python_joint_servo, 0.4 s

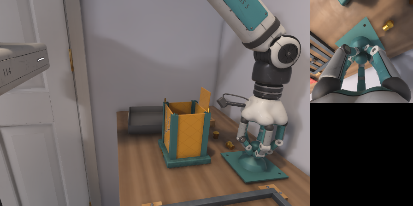R joints 7 62 69 0 48 -6, 716 -78 53, 0 0 -100, 100 -1 0, 11, tips 0 -13 146, 12 -4 146, 8 11 146, -8 12 146, -13 -4 146. Torso joints 768. Base. Camera 369 -463 342, 19 92 -34, 98 -19 1
arm.servo_j([0.119, 1.086, 1.210, -0.004, 0.845, -0.103])
arm.gripper.move(0.011)
arm.move_thumb(0.000, -0.013, 0.146)
arm.move_index(0.012, -0.004, 0.146)
arm.move_middle(0.008, 0.011, 0.146)
arm.move_ring(-0.008, 0.012, 0.146)
arm.move_little(-0.013, -0.004, 0.146)
torso.move(0.768)
base.move(0.000, 0.000, 0.000)

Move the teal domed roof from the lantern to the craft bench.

arm.servo_j([0.118, 1.094, 1.207, -0.004, 0.839, -0.102])
arm.gripper.move(0.014)
arm.move_thumb(0.000, 0.004, 0.134)
arm.move_index(-0.014, 0.005, 0.126)
arm.move_middle(-0.008, -0.010, 0.126)
arm.move_ring(0.008, -0.012, 0.125)
arm.move_little(0.012, 0.005, 0.127)
